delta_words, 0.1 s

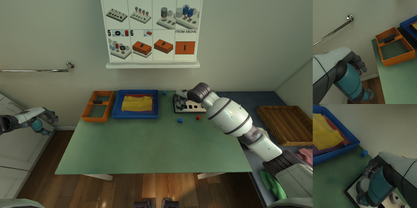R 163 640 497, 0 100 -1, -34 1 94, 57, tips 22 19 153, 30 96 154, 6 98 155. L -549 532 269, 1 100 -1, 26 -1 -97, 56, tips 22 -19 154, 30 -96 155, 6 -96 155. Base. Head 0 52. Camera 693, 0 79 61, 100 0 0

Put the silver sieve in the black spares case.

R up 10 away 1 ccw 1 tipright 1 open 1t500500500i500500500m499501500 L right 0t500500500i500500500m500501500
